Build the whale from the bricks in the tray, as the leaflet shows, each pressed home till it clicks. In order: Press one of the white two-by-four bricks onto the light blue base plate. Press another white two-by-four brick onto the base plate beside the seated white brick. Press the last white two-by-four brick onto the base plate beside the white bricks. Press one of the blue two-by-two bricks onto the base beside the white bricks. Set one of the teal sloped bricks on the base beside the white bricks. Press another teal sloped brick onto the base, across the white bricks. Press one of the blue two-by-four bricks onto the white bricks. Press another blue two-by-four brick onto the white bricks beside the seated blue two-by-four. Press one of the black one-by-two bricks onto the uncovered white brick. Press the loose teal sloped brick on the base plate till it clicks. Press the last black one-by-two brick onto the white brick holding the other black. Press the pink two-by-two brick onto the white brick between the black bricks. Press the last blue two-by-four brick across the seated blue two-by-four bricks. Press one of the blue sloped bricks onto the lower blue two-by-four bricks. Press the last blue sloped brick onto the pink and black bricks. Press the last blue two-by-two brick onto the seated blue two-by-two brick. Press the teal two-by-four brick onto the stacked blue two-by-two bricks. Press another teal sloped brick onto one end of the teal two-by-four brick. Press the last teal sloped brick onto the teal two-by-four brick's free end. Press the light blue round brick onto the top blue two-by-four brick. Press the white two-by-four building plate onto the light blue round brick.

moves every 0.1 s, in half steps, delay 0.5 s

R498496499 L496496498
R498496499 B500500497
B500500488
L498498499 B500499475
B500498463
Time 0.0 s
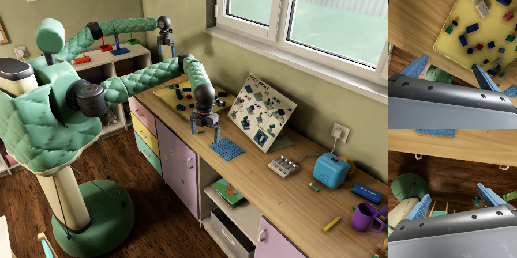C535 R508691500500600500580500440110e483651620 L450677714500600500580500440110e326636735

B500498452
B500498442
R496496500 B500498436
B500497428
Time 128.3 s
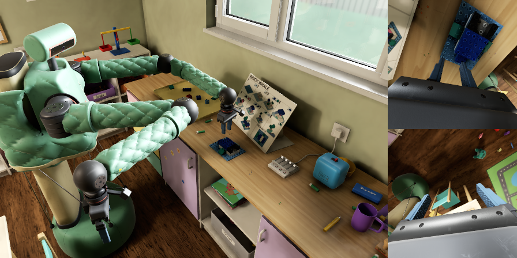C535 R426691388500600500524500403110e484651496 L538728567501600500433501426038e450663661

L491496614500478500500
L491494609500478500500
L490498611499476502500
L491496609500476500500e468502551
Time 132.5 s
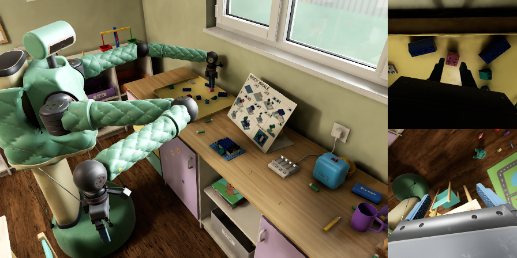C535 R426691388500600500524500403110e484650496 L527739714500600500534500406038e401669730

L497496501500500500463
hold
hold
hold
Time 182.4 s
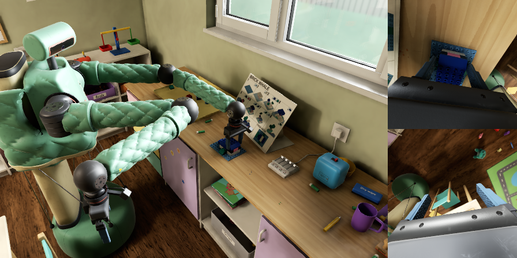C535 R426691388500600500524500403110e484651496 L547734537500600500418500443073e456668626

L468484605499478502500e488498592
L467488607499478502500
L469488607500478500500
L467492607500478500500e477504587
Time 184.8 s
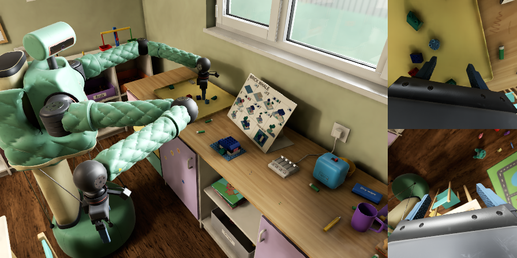C535 R426691388500600500524500403110e484651496 L510726662501600500496500400073e402663729

L491520527500492500500e497516501
Le504512497
L497498501
hold
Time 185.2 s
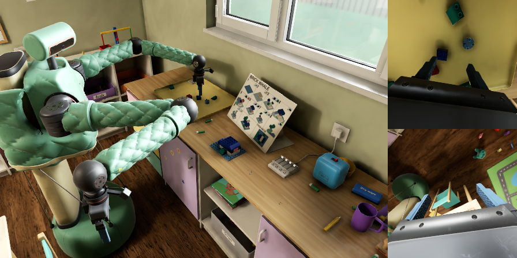C535 R426691388500600500524500403110e484651496 L504731683500600500512500401073e390664738

hold
hold
hold
L499500497
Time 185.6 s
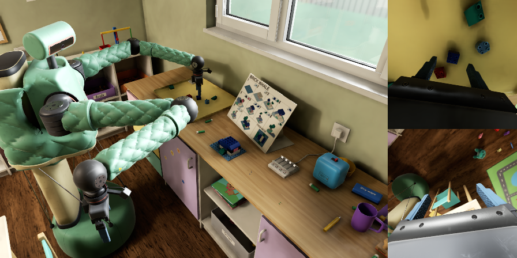C535 R426691388500600500524500403110e484651496 L503734687500600500515500401073e387666739

L498500495
hold
hold
hold
L497504501500500500471
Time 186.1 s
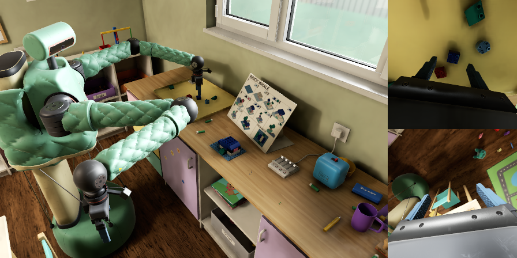C535 R426691388500600500524500403110e484651496 L503734686500600500515500401073e388666739

L499510502
L500518500
L498522499
L498526499
L498526499
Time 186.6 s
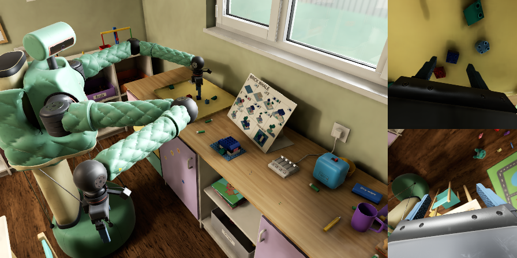C535 R426691388500600500524500403110e484651496 L503735686500600500515500401067e388666739

L498524499
L499518502
hold
L498500499
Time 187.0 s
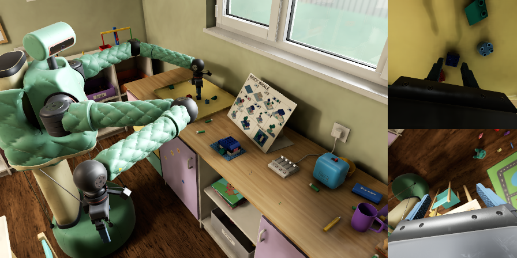C535 R426691388500600500524500403110e484651496 L503740686500600500515500401044e388668738

hold
hold
hold
hold
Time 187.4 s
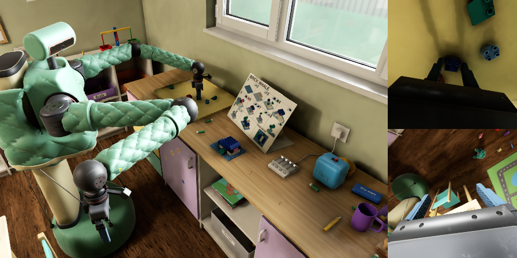C535 R426691388500600500524500403110e484651496 L503744686500600500515500401044e388670738

L497496501
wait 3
L499496502500500500460
L499496502500500500460
L498496499500500500462
hold
L498484499
L498458499e509482495
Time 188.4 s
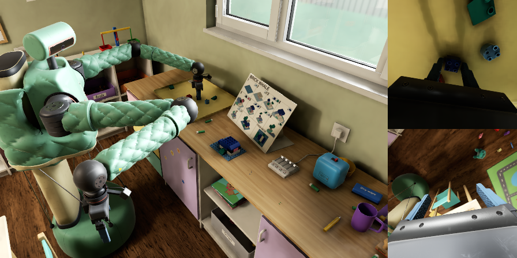C535 R426691388500600500524500403110e484651496 L503744686500600500515500401044e388670738

L501440489500504500500
L505436467500512500500
L511444441500518500500
L518456419500522500500
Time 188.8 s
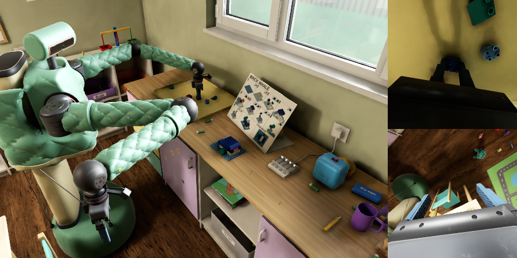C535 R426691388500600500524500403110e484651496 L503744686500600500515500401031e388670738

L519466407500524500500e561492459
L519472402500524500500e562490455
L520474401500524500500e568492449
L520480401500524500500e567500446
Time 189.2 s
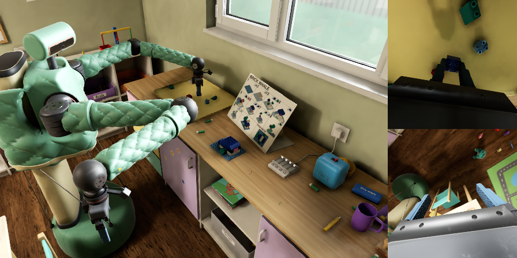C535 R425691388500600500524500403110e484651496 L504732681500600500509500400031e392665737

L519482398498526499500e566504443
L519486398498524499500e566502439
L521486399500524500500e565504436
L521486399500526500500e565504432
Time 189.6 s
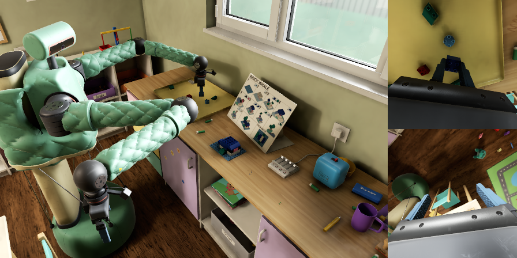C535 R426691388500600500524500403110e484651496 L509726661500600500491500400031e403662728

L521490399500524500500e561502430
L520492401498524499500e560506427
L518492400498524499500e557504425
L519492402501524498500
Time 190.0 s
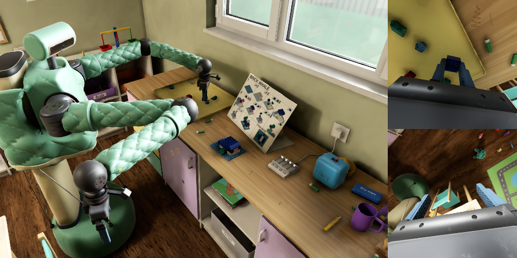C535 R426691388500600500524500403110e484651496 L514723639500600500473500404031e416661717

L520494401501524498500
L520494401500524500500
L519498398498524499500e552506408
L519500398498524499500
